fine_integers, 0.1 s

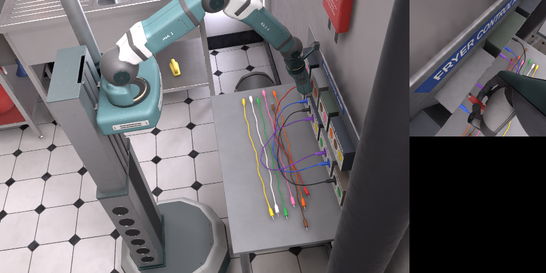R 665 137 247, 20 63 -75, 11 -77 -62, 0, tips 18 36 105, 18 58 107, 7 45 64. Camera 324 -976 1359, -4 64 -76, 99 -9 -13
66469,13743,24683,-24382,-539,-2941,0,1776,3645,10521,1841,5752,10740,658,4466,6392

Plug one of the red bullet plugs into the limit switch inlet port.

67177,13790,24775,-24364,-554,-2945,0,2211,6062,8759,2437,3365,8852,659,4466,6292
